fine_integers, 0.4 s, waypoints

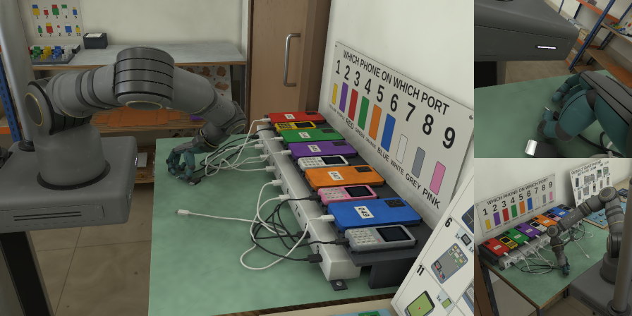R 279 80 0, -29 -24 -93, -63 77 0, 10, tips 14 23 90, 15 55 91, 5 37 62. Base. Camera 297 -776 502, 14 88 -46, 99 -15 1
27850,8016,-27,9307,-26132,1827,1000,1443,2347,9022,1463,5521,9120,514,3693,6216,0,0,0

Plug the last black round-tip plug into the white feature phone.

28550,8312,732,7755,-26583,1548,986,1481,2285,9022,1462,5496,9118,511,3739,6177,1,-8,-3
